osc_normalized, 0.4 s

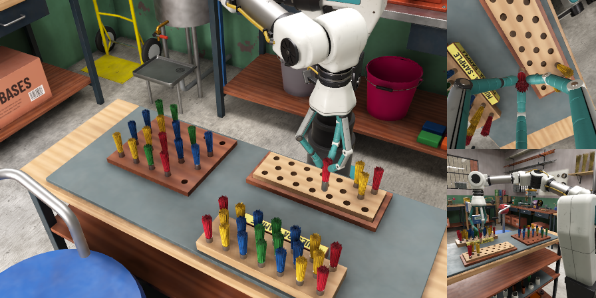R 567 142 1004, -2 1 -100, -43 90 2, 14, tips 0 -13 198, 12 7 199, -11 6 199. Base. Camera 1303 336 1659, -66 -40 -63, -47 88 -6

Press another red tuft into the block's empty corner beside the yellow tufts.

[-0.066, 0.359, -0.133, 0.011, -0.007, 0.001, 0.86, 0.000, 0.000, 0.000, 0.000, 0.000, 0.000, 0.000, 0.000, 0.000, 0.000, 0.000, 0.000]
